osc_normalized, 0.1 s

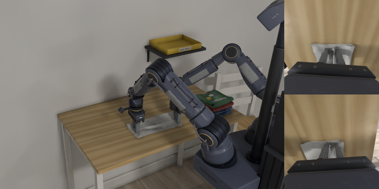R 465 77 16, -1 0 -100, -99 11 1, 23. L 500 325 15, 0 -1 -100, 99 -12 0, 26. Base. Camera -737 1049 985, 75 -46 -47, -51 -86 2

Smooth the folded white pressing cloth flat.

[-0.002, -0.001, -0.002, 0.000, 0.000, 0.000, 0.47, -0.008, -0.004, -0.001, 0.000, 0.000, 0.000, 0.40, 0.000, 0.000, 0.000]
